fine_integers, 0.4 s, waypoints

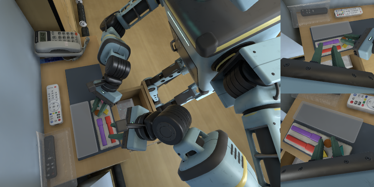R 510 125 159, 52 38 -77, 58 -81 -1, 21. L 467 245 267, 59 -27 -76, -42 -91 0, 25. Base. Camera 478 340 721, -26 -39 -88, -94 32 14
50999,12531,15885,-26383,-8399,-9528,2102,46692,24474,26697,27549,-6026,10126,2476,0,0,0

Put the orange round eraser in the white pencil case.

51007,12546,15280,-26386,-8398,-9530,1774,46691,24466,26703,27548,-6029,10127,2477,-18,5,3
